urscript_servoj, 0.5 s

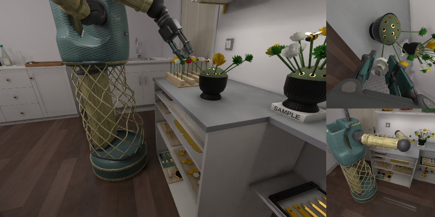R joints 123 76 48 131 55 60 -9, 664 -378 1110, 60 -2 -80, 77 -27 59, 33. Torso joints 785. Base. Camera 734 -1091 1146, -22 89 -40, 97 23 -1
servoj([2.1497, 1.3328, 0.8434, 2.2907, 0.9575, 1.0387, -0.1570])
rq_move(179)
set_torso([0.785])
set_base([0.000, 0.000, 0.0000])

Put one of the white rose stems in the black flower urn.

servoj([2.0900, 1.2666, 0.8320, 2.2541, 0.8808, 0.9886, -0.0649])
rq_move(182)
set_base([0.000, 0.000, -0.0001])
